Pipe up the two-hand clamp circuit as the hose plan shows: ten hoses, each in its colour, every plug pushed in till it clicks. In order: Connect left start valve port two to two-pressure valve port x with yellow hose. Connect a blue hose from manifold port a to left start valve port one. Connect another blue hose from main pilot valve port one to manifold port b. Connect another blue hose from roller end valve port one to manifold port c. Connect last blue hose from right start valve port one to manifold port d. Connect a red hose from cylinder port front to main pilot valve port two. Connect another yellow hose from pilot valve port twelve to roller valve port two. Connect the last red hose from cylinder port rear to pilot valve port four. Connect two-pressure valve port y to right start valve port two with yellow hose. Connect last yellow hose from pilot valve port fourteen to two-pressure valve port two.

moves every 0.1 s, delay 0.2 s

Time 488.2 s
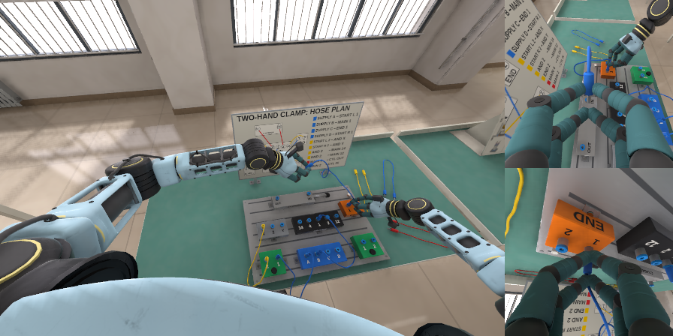C554 R615671329462580546423501436000t519498630i519506633m481504632r481495631e620584243 L546621339578560520525500403005t519511630i519489630m481495630r481505630e432585304

hold
hold
hold
Lt500484493i500528482
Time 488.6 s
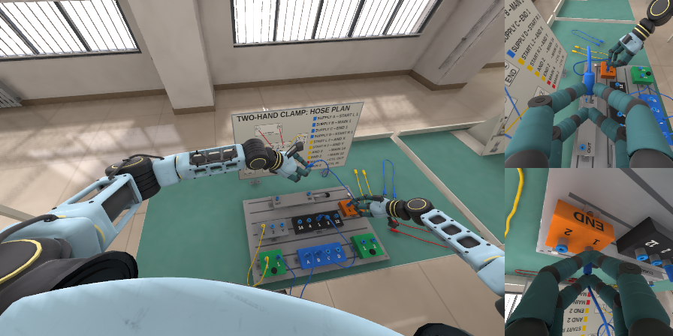C554 R615671329462580546423501436000t519498630i519506633m481504632r481495631e620584243 L546621339578560520525500403005t519512631i519490630m481495630r481505630e432585304

Lt500485494i500526484m500522486r500478487
Lt500489496i500520489m500517491r500484491
Lt500493497i500513493m500511494r500490495
Lt500495498i500505498m500505498r500496498
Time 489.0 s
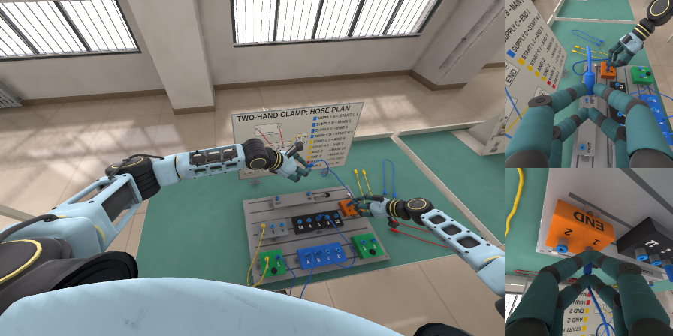C554 R615671329462580546423501436000t519498630i519506633m481504632r481495631e620584243 L546621339578560520525500403005t519513631i519491629m481495630r481505630e432585304

hold
hold
hold
Lt500497499i500504499m500507497r500493497
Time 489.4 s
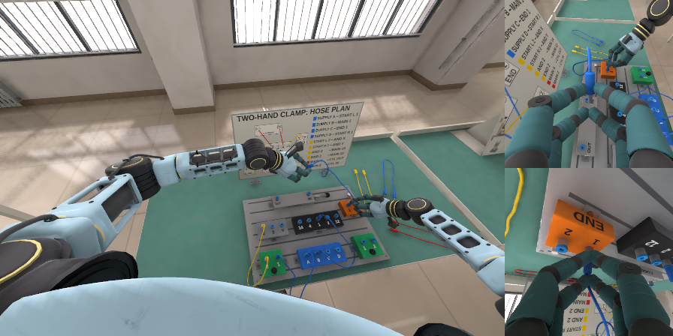C554 R615671329462580546423501436000t519498630i519506633m481504632r481495631e620584243 L546621339578560520525500403002t519511630i519492629m481494630r481506630e432585304

Lt500496499i500505499m500509496r500491497
Lt500498502i500499503m500502501r500498501
Li500499503
Lt500497501i500501502
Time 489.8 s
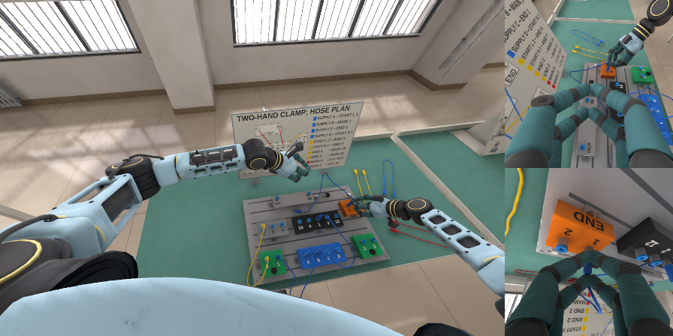C554 R615671329462580546423501436000t519498630i519506633m481504632r481495631e620584243 L546621339578560520525500403000t519508630i519495629m481494631r481506631e432585304

Lt500495498i500506498m500508497r500492497
Lt500488494i500518491m500520490r500480490
Lt500492496i500512494m500514493r500486494
Lt500497499i500505498m500507497r500493498
